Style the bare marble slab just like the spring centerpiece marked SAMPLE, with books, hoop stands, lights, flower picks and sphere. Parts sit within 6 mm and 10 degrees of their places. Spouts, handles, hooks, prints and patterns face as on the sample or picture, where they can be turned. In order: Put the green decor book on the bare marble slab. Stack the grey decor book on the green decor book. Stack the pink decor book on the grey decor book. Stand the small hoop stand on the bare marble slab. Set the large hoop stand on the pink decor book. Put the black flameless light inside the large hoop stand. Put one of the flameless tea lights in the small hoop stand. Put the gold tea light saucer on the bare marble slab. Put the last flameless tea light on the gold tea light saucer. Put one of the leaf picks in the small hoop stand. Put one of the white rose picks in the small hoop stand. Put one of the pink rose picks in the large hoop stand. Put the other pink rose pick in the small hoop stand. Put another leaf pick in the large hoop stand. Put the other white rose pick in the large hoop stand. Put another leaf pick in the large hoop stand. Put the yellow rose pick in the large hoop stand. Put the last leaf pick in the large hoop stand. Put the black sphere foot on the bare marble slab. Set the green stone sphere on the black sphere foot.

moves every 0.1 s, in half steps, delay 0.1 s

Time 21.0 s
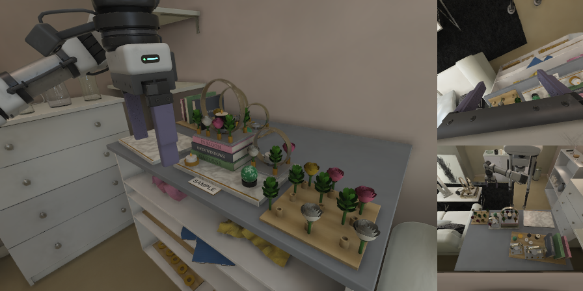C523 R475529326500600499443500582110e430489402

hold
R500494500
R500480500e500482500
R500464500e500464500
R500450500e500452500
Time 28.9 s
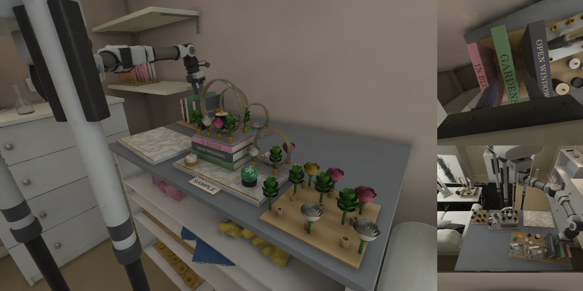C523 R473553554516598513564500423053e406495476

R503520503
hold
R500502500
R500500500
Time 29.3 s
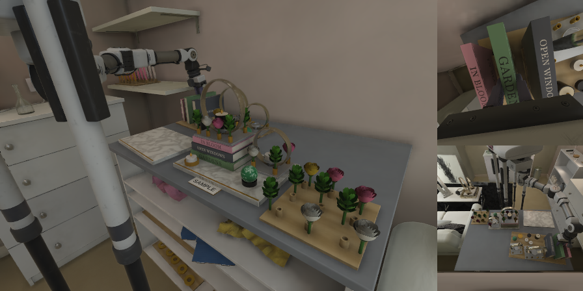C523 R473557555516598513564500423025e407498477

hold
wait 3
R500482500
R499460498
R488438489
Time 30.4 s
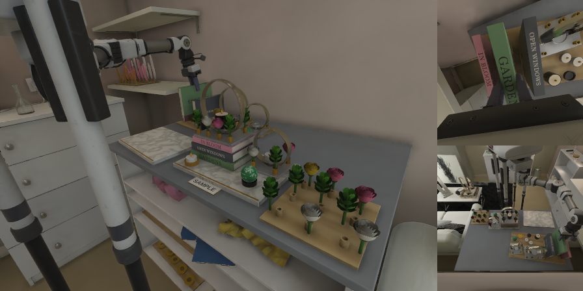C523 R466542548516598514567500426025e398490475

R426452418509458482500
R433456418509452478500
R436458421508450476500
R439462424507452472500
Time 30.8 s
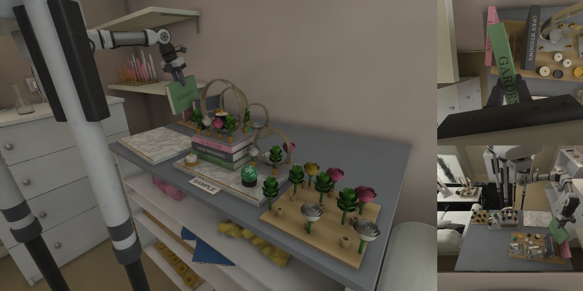C523 R451533532523593527586494450025e369481463

R442466427506452470500
R445472428504452469500
R447480434504454469500e419506414
R450492437505456466500e425518414
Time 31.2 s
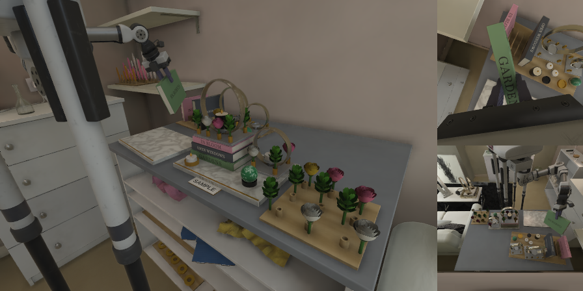C523 R439526517530586540595476481025e348476445

R452504443504456465500e431524412
R455518446502458463500
R459532451501460461500
R464550458501462460500
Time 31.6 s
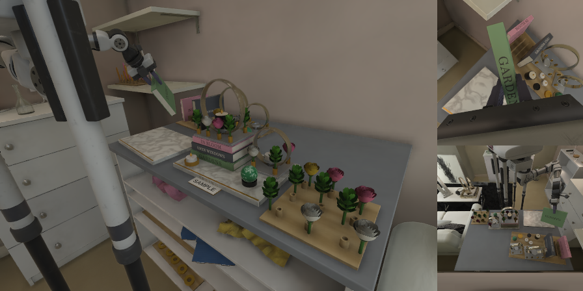C523 R430528505536576553587452509025e333481427

R466564463500462458500
R469576466497464456500
R472582468497466456500
R477582472499472460500
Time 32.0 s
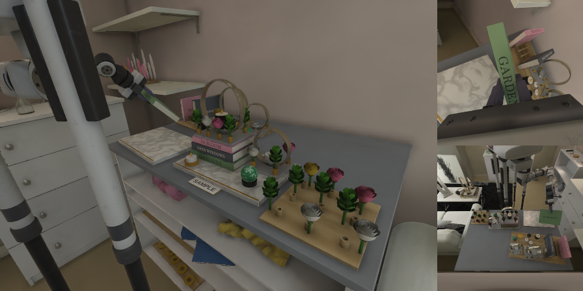C523 R423542497542565564563429531025e324502411

R481574477499478468500e505628418
R488560485499486479500e511588441
R495544491500494489500e508550463
R499524496e505522485
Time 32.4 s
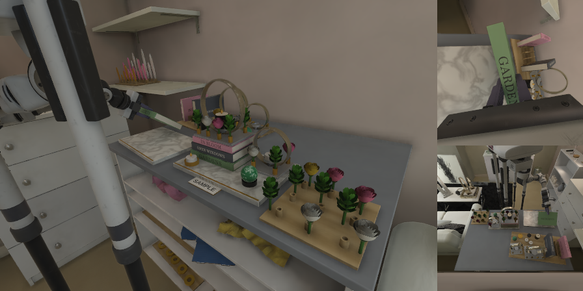C523 R420557493545557569543419539025e324528395

Re502506495
hold
hold
R502504499501500497500
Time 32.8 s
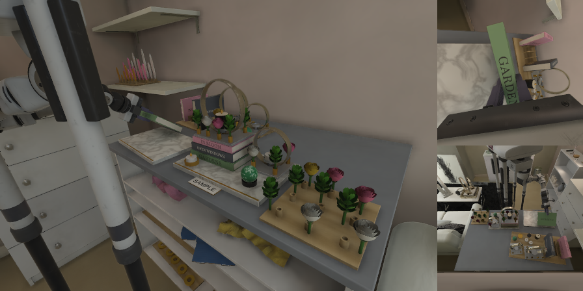C523 R420559493545557569543418539025e324531394

R504512499501500496500
R502518499
R500518500501500497540
R499510498502500499540
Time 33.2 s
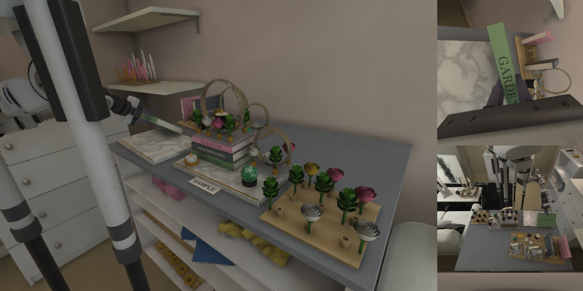C523 R420562493546556569542418539025e325533393

R499502498502500499540e499496496
R499498498500500500540e495492498
R500498500500502500540
R500500500500500500540
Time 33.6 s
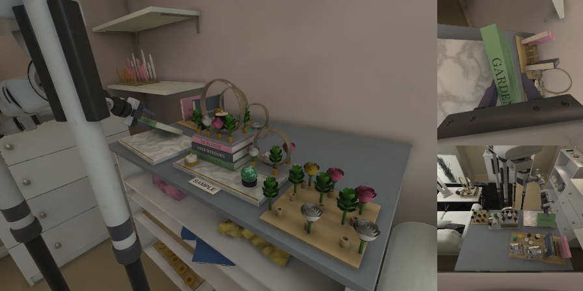C523 R420563493546556569541418539054e325534392

R500500500500500500540
R500500500500500500535
R500498500
hold
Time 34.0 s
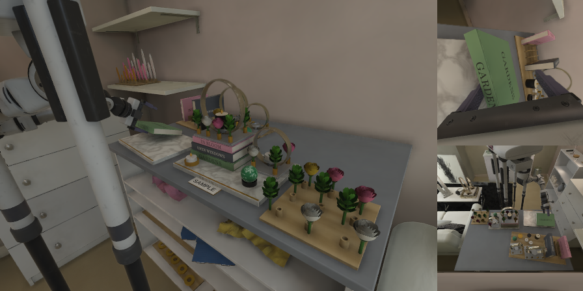C523 R420563493546555569541417539110e325534392

R499500498
R494510494
R489520487
R484524484
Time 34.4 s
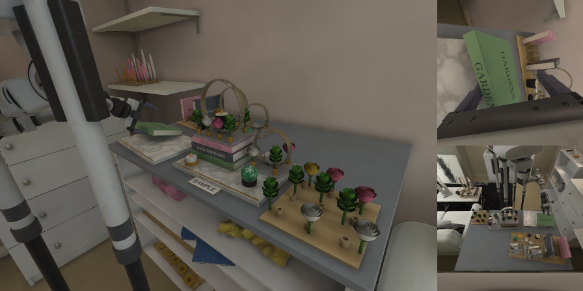C523 R419565492546555569541417539110e325534391

R484520484
R484512484
R483504483e494480472
R483500483e493476475
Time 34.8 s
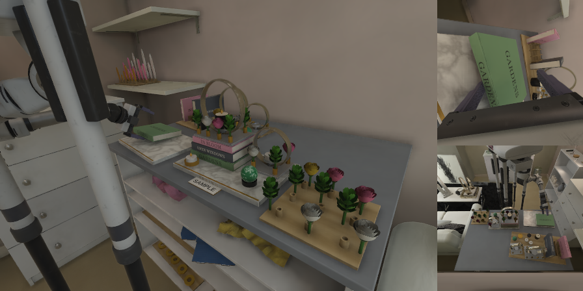C523 R416568489546555569541417538110e325534384

R485498486e494480477
R491502493e495488487
R497502497
hold
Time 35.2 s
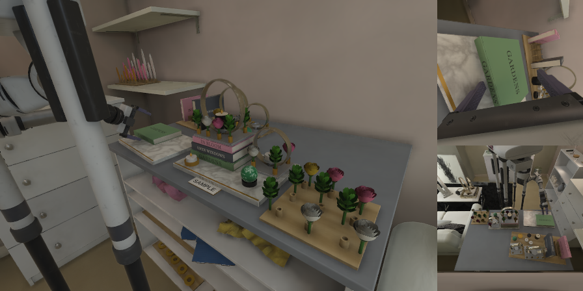C523 R414568486546555569541417538110e324530380

hold
R494482496501500502460
R486464496499502504460
R469454513498508513460
R458454536499516526500e479352554
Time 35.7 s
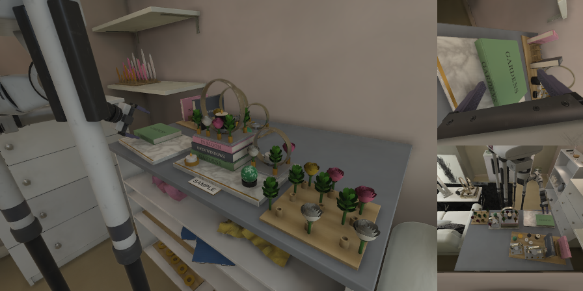C523 R412565486545556569543418538110e323526379

R465458557498524537460
R487462564498530541473
R524464562498534543500e535356623
R552466558496534544500e550384631
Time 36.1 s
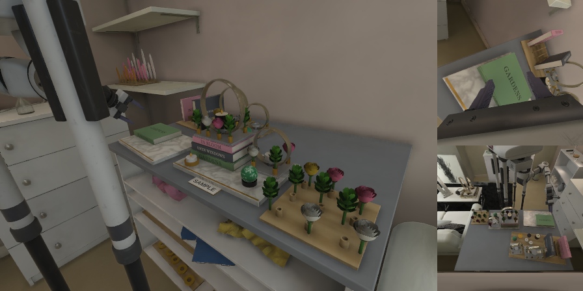C523 R406556496541567561566432531066e322494396

R576468552496536542500e555434631
R587468548493538541500e556478629
R594468545492540539500e567492629
R600468543492542537500e577502628
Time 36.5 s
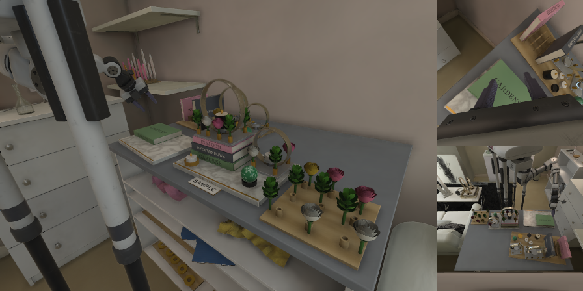C523 R420549507533581549589457512057e333478423

R604470544491542535500e588506624
R604476544490544533500
R603480546488544532500
R602484549487546530500
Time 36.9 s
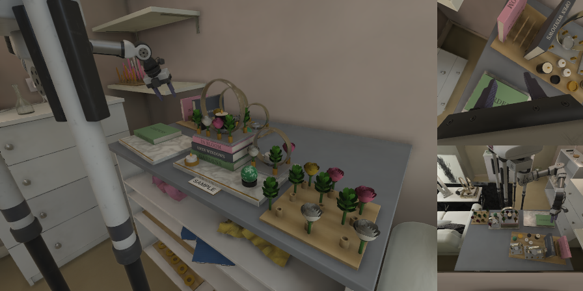C523 R441544516523591534597481484057e351478449

R601490551487546528500
R600496554486548526500
R598504557483548523500
R593512559482546521500
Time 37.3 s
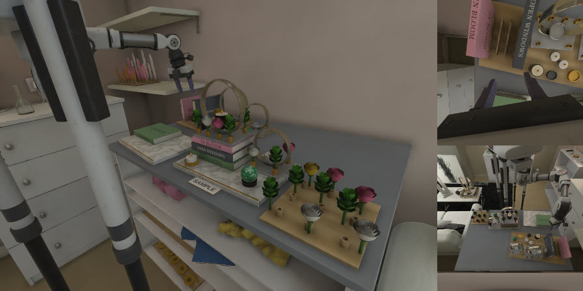C523 R462542527512598518588498453057e379478467

R581516556484542516500
R569518550488536513500
R547518538491526510500
R531514527494518506500
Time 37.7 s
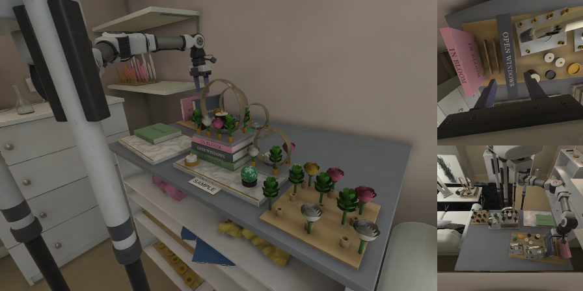C523 R479545538503600503570500429057e411486475

R512508515
hold
R499500503
R501500502500500500500
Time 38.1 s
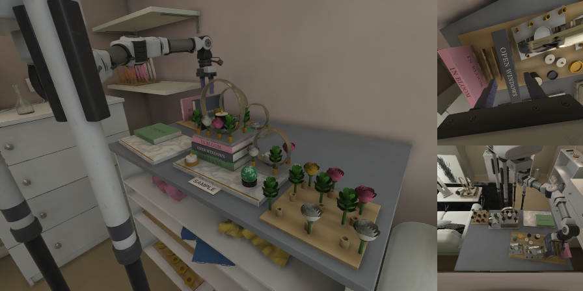C523 R483547541500600499564500423057e422489475

hold
hold
R498516501
R498534501
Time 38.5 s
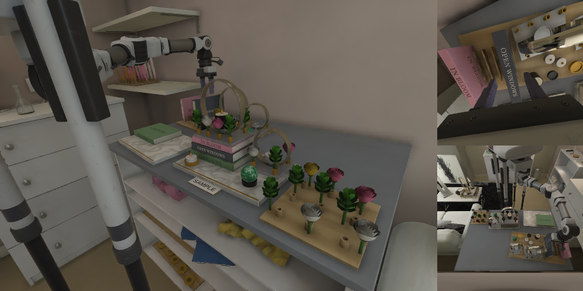C523 R483547542500600499564500423057e423490475

R500544500
R500544500501500502460
R499540498500500500460
R499534498500500500460
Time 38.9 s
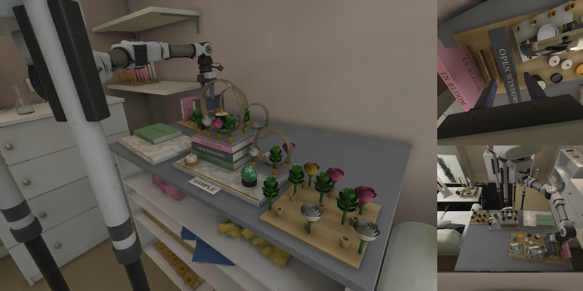C523 R483555542499600500564500423057e422493476

R498520501
hold
R500502500500500500473
R500500500
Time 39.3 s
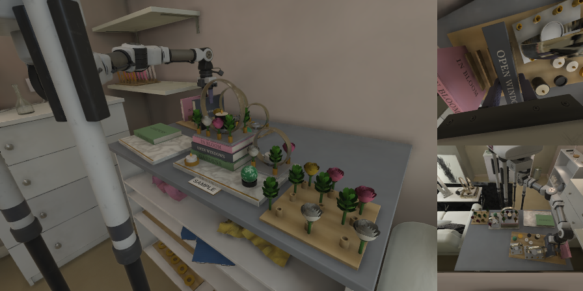C523 R483559541499600499564500423029e421495476

hold
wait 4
R500482500
R499462498
R491442493503494497500
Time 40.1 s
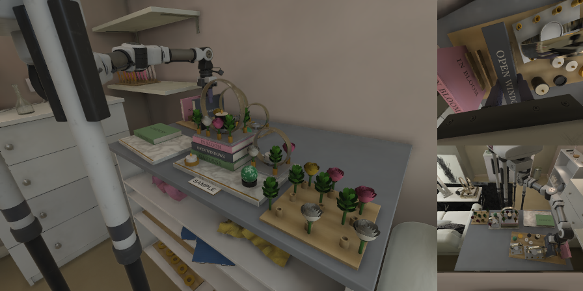C523 R483558541499600499564500423029e421495476

R479434484506484492500
R460446472512470485500
R445460458514458478500
R436476450513454476500
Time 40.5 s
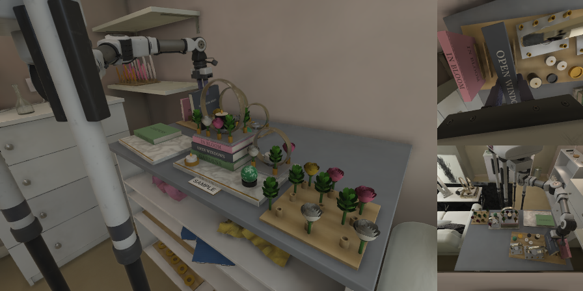C523 R478547537506600506575500434029e409487475

R436484450510452473500
R438490450509452471500
R435496449509454471500
R435498449508456469500
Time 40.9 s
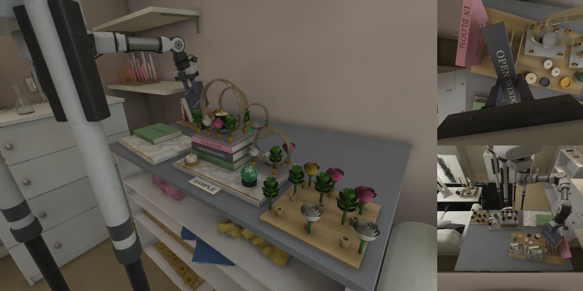C523 R464544527522596519592487463029e379481468

R435502449505456466500
R435504449503458465500
R435506449500458464500
R435506449500460464500
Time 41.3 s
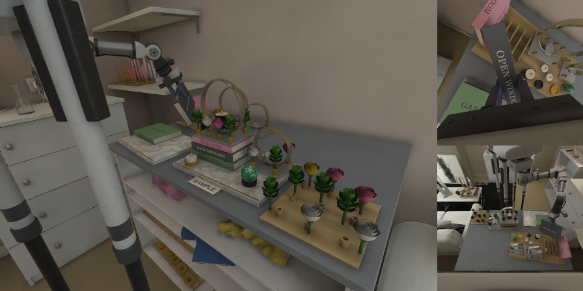C523 R451545516536588532593465492029e355481454

R435506449499460462500e407538405
R435506449499462460500
R435508449495464457500
R435508449494466458500
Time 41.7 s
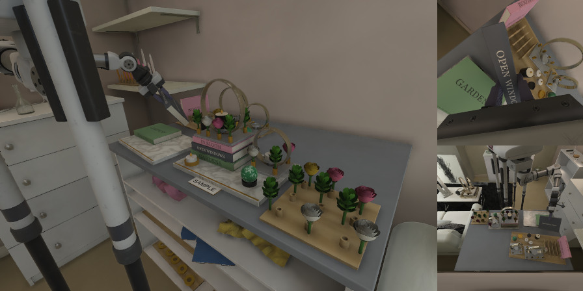C523 R437546505549576544578440517029e336488434

R438508450494468458500
R441510453494470460500
R449516458494476464500
R467524471495486474500
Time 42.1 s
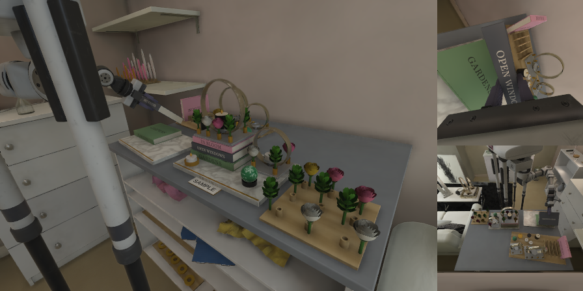C523 R425548495558562553551422536029e323503408

R482528485497492486500
R494518496
R499506498
hold
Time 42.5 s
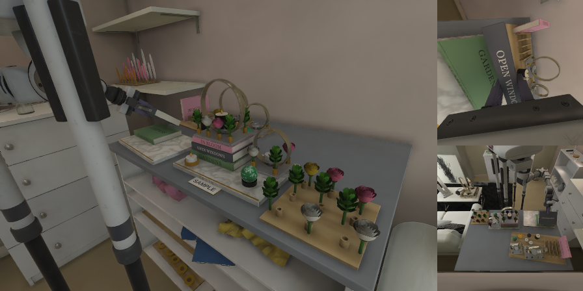C523 R421553493561558554542419540029e321512397

hold
R500506500503502497500e501500497
R498516501502504495500e503510497
R498522501e501512496
R500520500502500499540e502514499
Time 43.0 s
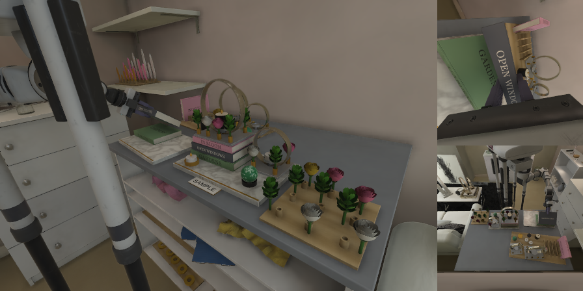C523 R421555492562557554542418539029e321513397

R502512499500500500540e500508500
R500502500500500500540
R498500501500500500540
R500500500500500500540
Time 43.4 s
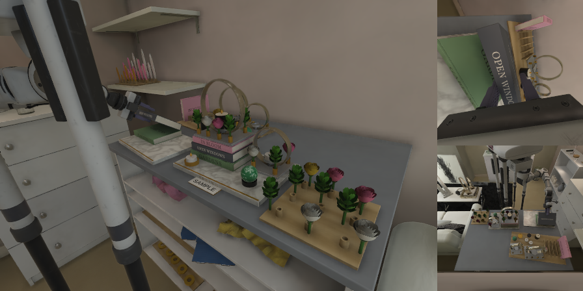C523 R422558493562557553542418539049e322514397

R500500500500500500540
R499500498500500500532
hold
hold
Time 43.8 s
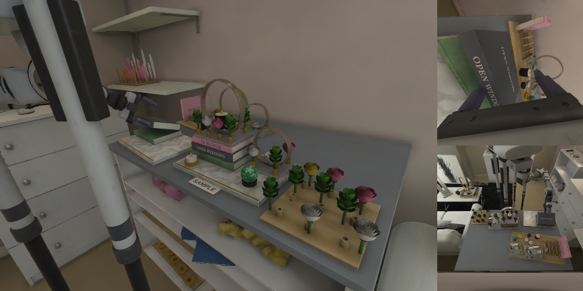C523 R422558493562557554542418539106e322514397

R500498500
R500500500
R494508496
R488518489
R485520486
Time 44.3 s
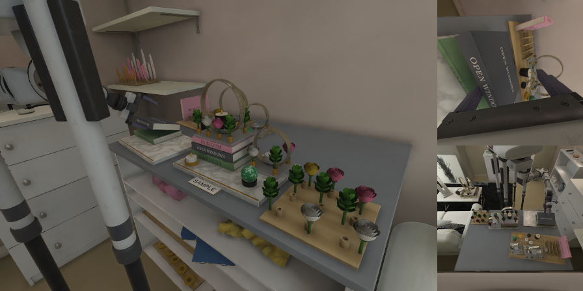C523 R421559492562557554542418539110e321515396

R485516486
R484508484
R484502484
R485500486
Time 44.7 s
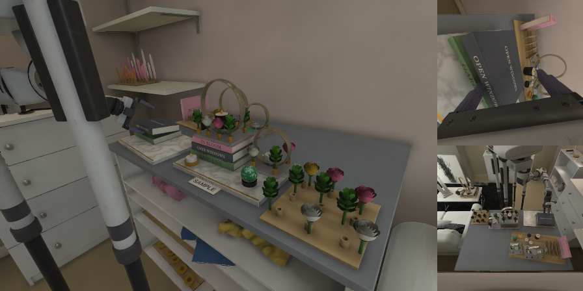C523 R418562489563557554541418539110e321515391

R487500488
R490500491
hold
hold
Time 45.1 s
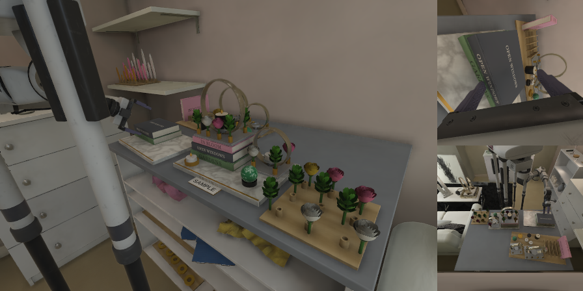C523 R415562487562557554541418539110e321513387

hold
R497484497500500500460
R496464499501502504460
R503452516507508513460e500450530
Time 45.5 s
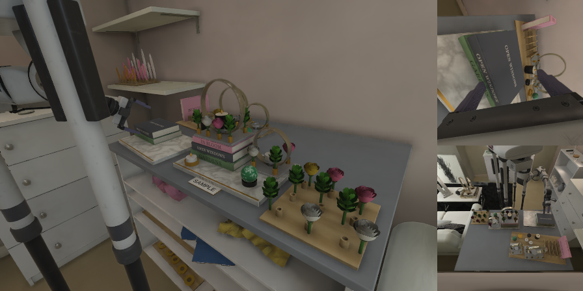C523 R415560487562557554542418539110e321513387

R518450538510516522500
R535454564513524530500
R547458579516530535500
R552464588518534538500
